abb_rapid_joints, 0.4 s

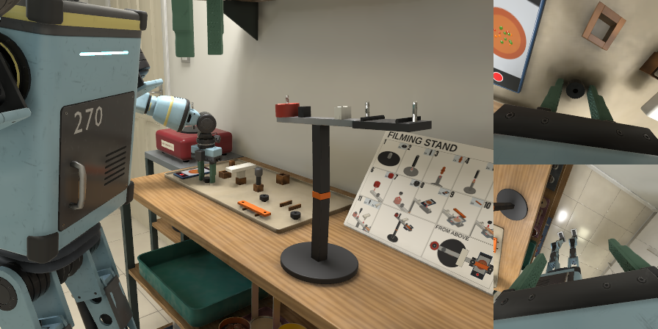R joints 122 44 -74 104 -65 115 -112, 373 -216 495, 0 0 -100, 0 -100 0, 110. L joints 126 132 -133 96 69 -71 40, 82 664 21, 0 0 -100, 91 -41 0, 43. Torso joints 512. Base. Camera 556 -756 498, -21 94 -27, 97 22 0
T_ROB_R: MoveAbsJ [121.5,43.6,-74.3,104.0,-64.5,114.9,-111.6], vmax, fine, tool0;
T_ROB_R: g_MoveTo 110.0;
T_ROB_L: MoveAbsJ [126.3,131.9,-133.5,95.7,68.7,-70.6,40.1], vmax, fine, tool0;
T_ROB_L: g_MoveTo 42.9;
Set_torso [511.7];
Set_base [0.0,0.0,0.0];

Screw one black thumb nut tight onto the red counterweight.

T_ROB_L: MoveAbsJ [126.0,131.9,-133.1,95.9,68.8,-70.9,40.4], vmax, fine, tool0;
T_ROB_L: g_MoveTo 0.3;
Set_base [-0.2,0.2,0.0];
